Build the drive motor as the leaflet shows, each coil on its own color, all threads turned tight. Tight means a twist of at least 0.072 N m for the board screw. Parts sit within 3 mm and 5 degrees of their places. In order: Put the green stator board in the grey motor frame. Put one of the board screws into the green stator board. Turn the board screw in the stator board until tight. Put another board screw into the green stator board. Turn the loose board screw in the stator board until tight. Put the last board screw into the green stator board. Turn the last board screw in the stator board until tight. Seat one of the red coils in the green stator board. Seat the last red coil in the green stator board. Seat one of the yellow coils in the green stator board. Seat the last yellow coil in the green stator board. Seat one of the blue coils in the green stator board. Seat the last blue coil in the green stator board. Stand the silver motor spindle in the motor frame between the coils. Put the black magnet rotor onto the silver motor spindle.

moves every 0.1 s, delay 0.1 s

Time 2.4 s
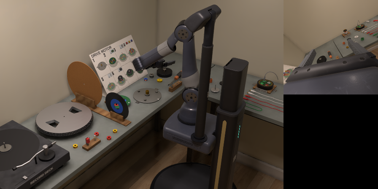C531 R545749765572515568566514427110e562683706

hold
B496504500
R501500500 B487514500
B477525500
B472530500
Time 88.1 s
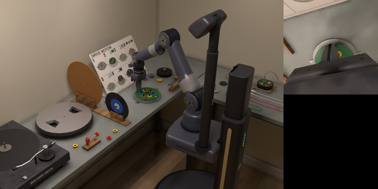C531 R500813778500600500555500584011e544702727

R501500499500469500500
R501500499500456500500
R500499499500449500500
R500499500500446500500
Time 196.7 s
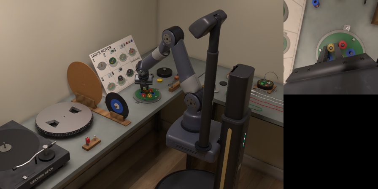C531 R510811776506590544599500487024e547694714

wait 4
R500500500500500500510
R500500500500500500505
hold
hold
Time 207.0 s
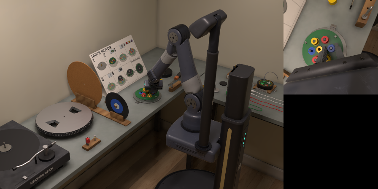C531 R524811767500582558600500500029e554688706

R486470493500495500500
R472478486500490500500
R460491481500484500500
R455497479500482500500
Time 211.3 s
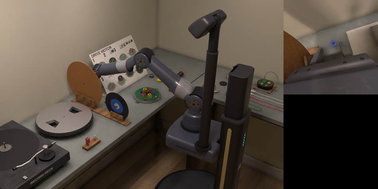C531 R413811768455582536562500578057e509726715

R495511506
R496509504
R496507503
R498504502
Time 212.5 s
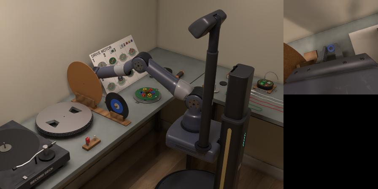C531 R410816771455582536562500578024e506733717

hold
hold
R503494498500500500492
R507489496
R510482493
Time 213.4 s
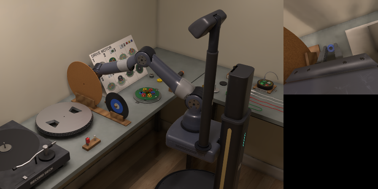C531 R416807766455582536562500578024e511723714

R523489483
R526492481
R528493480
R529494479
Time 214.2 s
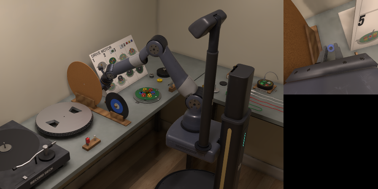C531 R438801749455582536562500578024e526703704

R539495473
R544495476500503500500
R548495483500507500500
R549497499500511500500
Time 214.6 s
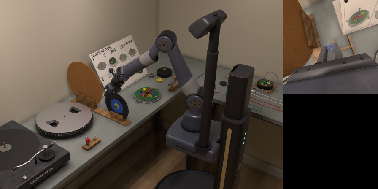C531 R455799738456582537565500576024e537694698

R547499514500515500500
R542501525500518499500
R538501530500519499500
R537501532500519500500
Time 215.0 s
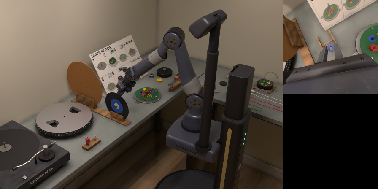C531 R474799744466582546580500560024e547689696

R538501532500518500500
R537501531500518500500
R537501530500518500500
R535500529501518500500
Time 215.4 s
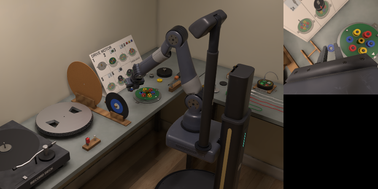C531 R490800758479582553593501536024e551688699

R533501527501517499500
R527506521500513499500
R519511515500509500500
R510514508500505500500
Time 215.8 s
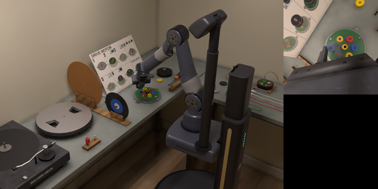C531 R503802768491582556599500515024e552688703

R503513502
R501508500
hold
hold
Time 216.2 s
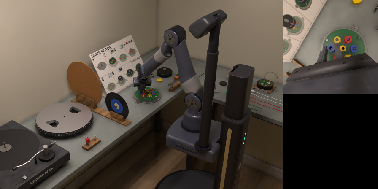C531 R504806769493582557599500512024e549690706

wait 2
R500500499
R500502499
R501504499
R501505500
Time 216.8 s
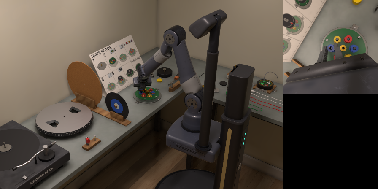C531 R504807769493582557599500512024e549690707

R501505500
R501505500
R501505499
R500505500
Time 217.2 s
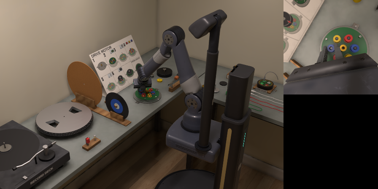C531 R504809769493582557599500512024e547691708

R500505500
R500505500
hold
R501500500
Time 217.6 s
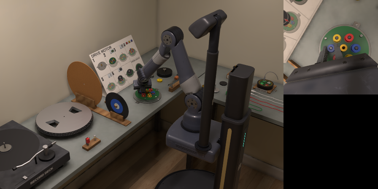C531 R504811769493582557599500512024e546692709

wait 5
R500500499500500500510
R500500499500500500505
hold
hold
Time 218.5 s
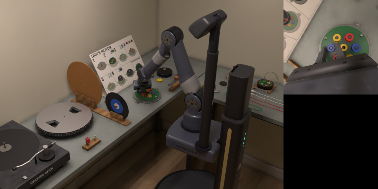C531 R504811769493582557599500513033e546692709

hold
R501499500
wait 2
R501493500
R502485500
R508473502500502501500
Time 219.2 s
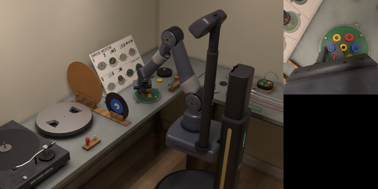C531 R504810769493582556599500513029e547692708

R518467504500505500497
R534475508499509500500
R547486512498513500500
R554492514498515500500
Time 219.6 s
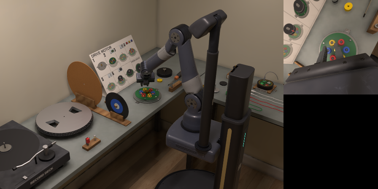C531 R512799771497582556600500505026e557687703

R556494513498516500500
R555494513498516500500
R555495513498516500500
R550498512498514500500
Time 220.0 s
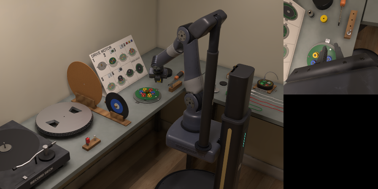C531 R536796776509584553598501482026e567684701

R543502510499512500500
R527507506499508500500
R510511502
R501509501
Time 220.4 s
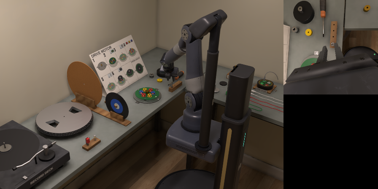C531 R553796780516586549594501466026e571684702

hold
hold
hold
hold
R501504502
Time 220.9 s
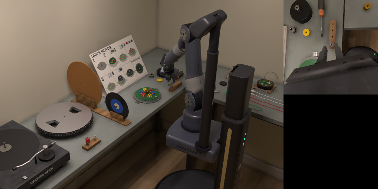C531 R554799781517586548594501465026e570684704

R502510504
R502514507
R502516508
R503515506
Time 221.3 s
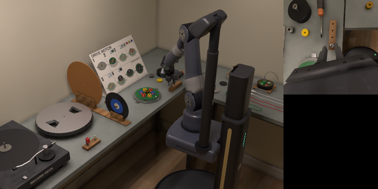C531 R554803782517586548594501465026e568686708

R502511504
R501506501
hold
hold
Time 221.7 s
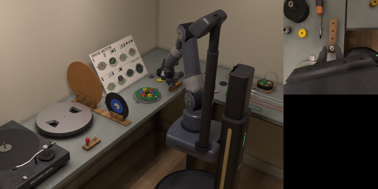C531 R555808784517586548594501465026e566688713

R500499500500500499474
hold
hold
hold
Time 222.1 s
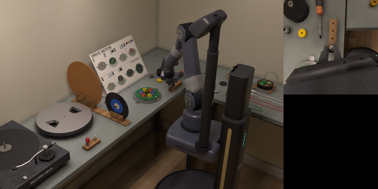C531 R555808784518586548594500465014e566688713

hold
hold
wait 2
R500493500
R500484500
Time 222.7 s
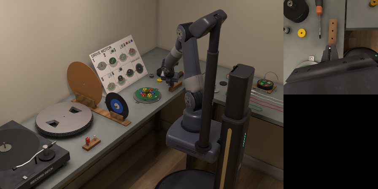C531 R555808784518586548594500465006e566688714

R496471498501498501500
R490464496501496501500
R472471488500492501500
R457485482500488500500
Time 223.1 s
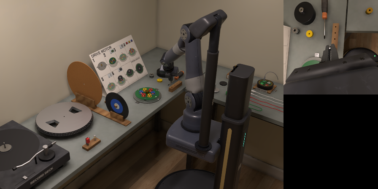C531 R551795783516585550595501469006e570684704

R449493479500485500500
R447495478500484500500
R449497479499485500500
R452499480499486500500
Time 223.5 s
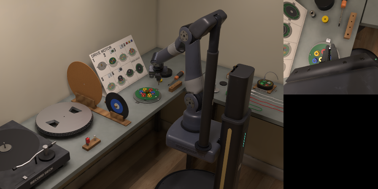C531 R530792774505585552600500490006e568683698

R461502484500488501500
R472507488500491501500
R485512494500495500500
R495514498
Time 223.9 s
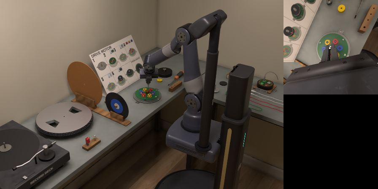C531 R515794768497585552600500506006e563684698

R500509500
hold
hold
hold
hold
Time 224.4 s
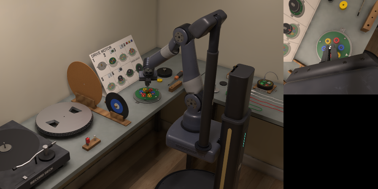C531 R514797767497585552600500506006e560685700

R500500500
R500502500
R500504500
R500505500
R500505499
R501505499
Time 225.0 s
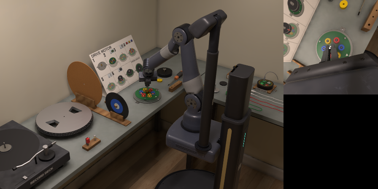C531 R514798767497585552600500506006e559686701

R501506499
R501508499
R500507499498500500500
R500505499
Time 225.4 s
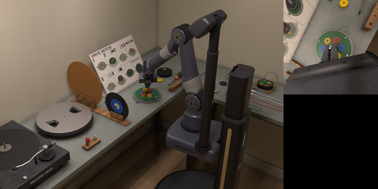C531 R514801768497585553600500506006e558686702

R500505499
R500505499
R500506499
R500505499
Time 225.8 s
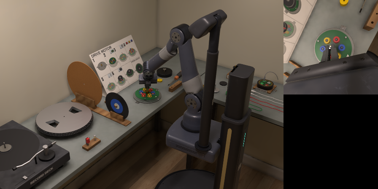C531 R514803768497585552600500506006e557687704

R500505499
R500504499
R500503499
R500502499
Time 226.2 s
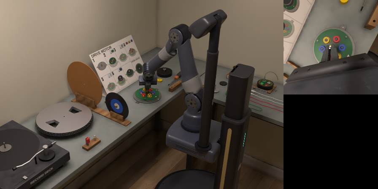C531 R514805768497585552600500506006e555687705

hold
hold
R500500500500500500500
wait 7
R500500500500500500514
hold
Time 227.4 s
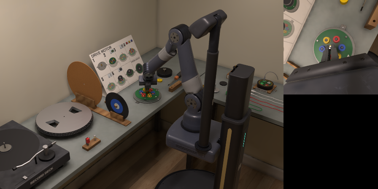C531 R514805768497585552600499506006e555688705

hold
R501499500
hold
hold
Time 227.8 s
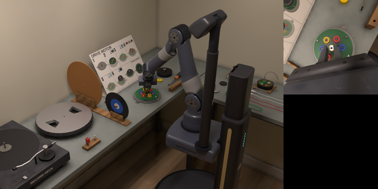C531 R514805768497585552600499506020e555688705

R501499500
R501495499
R501489499499500501500
R501476500
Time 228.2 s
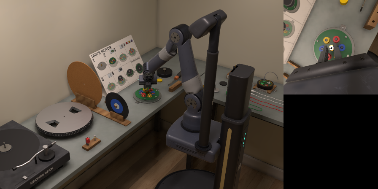C531 R514804767497585552600499506020e556687704

R502465505500500500524
R508467519501503500500
R515477534501506500500
R520489544502508500500
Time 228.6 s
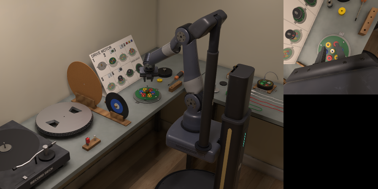C531 R516791773498585552600500503037e563684699

R521496548502508500500
R521500549502509500500
R521500550503509500500
R521500548503508499500
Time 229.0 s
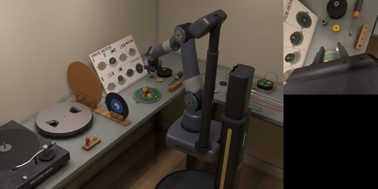C531 R525789794505584554600501491044e562686708

R521499548502508499500
R521499548502509500500
R521500548503509500500
R521500548503508499500
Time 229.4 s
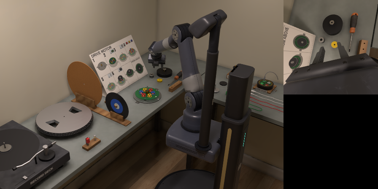C531 R533789812511583555598500480044e560691720

R521500549503508499500
R519500546502508499500
R519503543502508499500
R515514533502506500500
